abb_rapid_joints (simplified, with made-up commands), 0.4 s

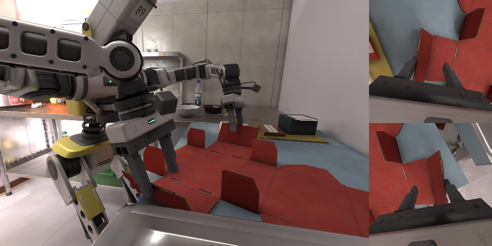R joints 113 51 -112 108 -86 67 55, 478 -198 73, 26 13 -96, 2 -99 -13, 64. L joints 109 56 -107 106 -86 70 48, 483 228 74, 25 -13 -96, -5 -99 13, 65. Torso joints 284. Base. Camera 677 -424 249, -53 81 -24, 83 55 1
T_ROB_R: MoveAbsJ [112.6,51.5,-111.9,108.4,-86.1,66.9,55.2], v10, fine, tool0;
T_ROB_R: g_MoveTo 64.4;
T_ROB_L: MoveAbsJ [109.1,55.9,-107.3,106.4,-86.4,70.2,48.1], v10, fine, tool0;
T_ROB_L: g_MoveTo 64.6;
Set_torso [283.7];
Set_base [0.0,0.0,0.0];

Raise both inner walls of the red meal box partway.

T_ROB_R: MoveAbsJ [112.1,51.7,-112.2,108.2,-86.5,66.4,54.8], v10, fine, tool0;
T_ROB_R: g_MoveTo 24.5;
T_ROB_L: MoveAbsJ [108.3,56.3,-107.5,106.0,-86.4,69.3,47.5], v20, fine, tool0;
T_ROB_L: g_MoveTo 24.6;
Set_base [0.0,0.1,0.0];
